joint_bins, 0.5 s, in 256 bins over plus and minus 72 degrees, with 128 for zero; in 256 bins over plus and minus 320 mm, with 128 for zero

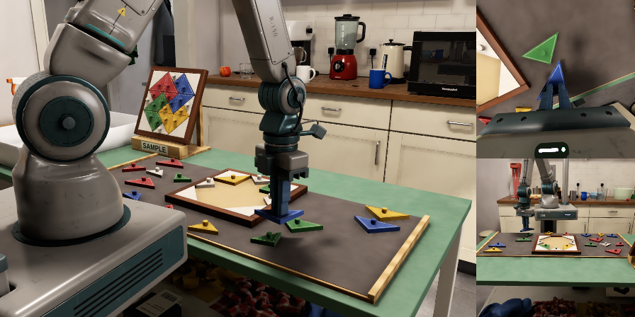R joints 31 30 2 129 -4 21 3, 394 -190 83, 0 -1 -100, -48 -88 1, 10. Torso joints 540. Base. Camera -332 -496 423, 84 46 -29, 48 -88 0

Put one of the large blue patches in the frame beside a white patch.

108 132 149 123 101 133 93 0 128 128 128 128
